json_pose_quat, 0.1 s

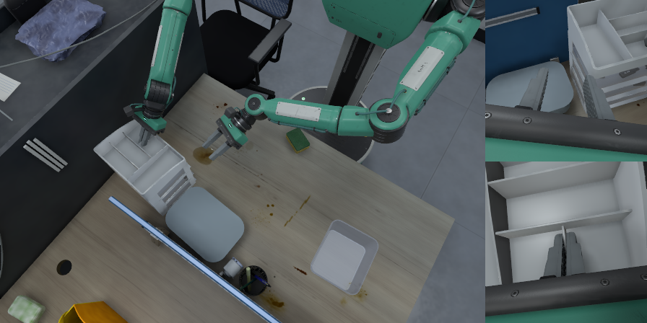R 839 -427 226, 62 -7 -78, -11 -99 0, 3. L 758 -179 309, 85 -32 -42, -44 -87 -22, 45. Camera 1065 191 1311, -31 -24 -92, -57 82 -2
{"right": {"position": [0.839, -0.427, 0.226], "rotation": [0.018, 0.943, -0.049, 0.328], "gripper": 0.003}, "left": {"position": [0.758, -0.179, 0.309], "rotation": [0.031, 0.806, -0.251, 0.536], "gripper": 0.045}}

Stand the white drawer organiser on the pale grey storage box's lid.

{"right": {"position": [0.818, -0.424, 0.227], "rotation": [0.028, 0.940, -0.092, 0.326], "gripper": 0.000}, "left": {"position": [0.765, -0.194, 0.303], "rotation": [0.054, 0.810, -0.216, 0.543]}}
